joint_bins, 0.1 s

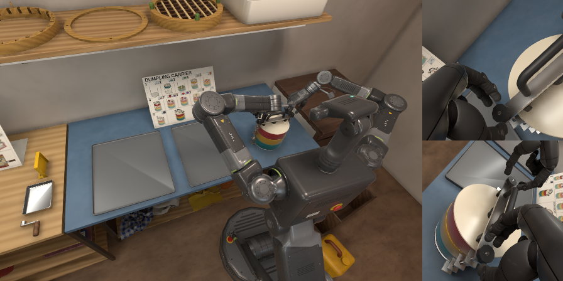R joints 110 59 -99 100 128 -70 -54, 434 -211 204, 0 0 -100, 0 100 0, 31, tips 14 24 125, 23 70 125, 6 70 125, -10 40 66, -21 39 59. L joints 121 20 -105 115 73 -71 90, 434 -10 204, -1 0 -100, -98 18 0, 30, tips 15 -24 124, 24 -69 125, 7 -70 125, -9 -40 66, -21 -39 59. Torso joints 270. Base. Camera -223 500 985, 58 -22 -78, -30 -95 5

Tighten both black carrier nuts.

122 115 134 112 132 101 94 84 128 128 128 128 128 128 128 128 128 128 128 128 128 128 128 127 115 129 115 141 105 161 81 128 128 128 128 128 128 128 128 128 128 128 128 128 128 128 128 128 128 128
